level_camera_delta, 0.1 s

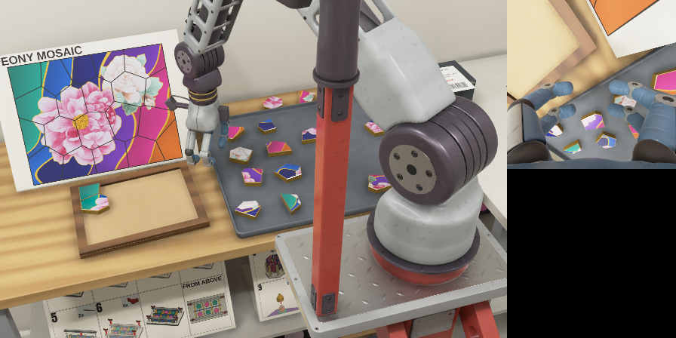R -132 847 1101, 0 100 0, 31 1 95, 47, tips 19 -31 131, 18 31 131, -18 31 131, -18 -31 131. Base. Camera 903, -2 63 78, 100 4 0

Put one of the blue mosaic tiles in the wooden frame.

R562500540501513499501t500500500i500500500m500500500r500499500 B500500500
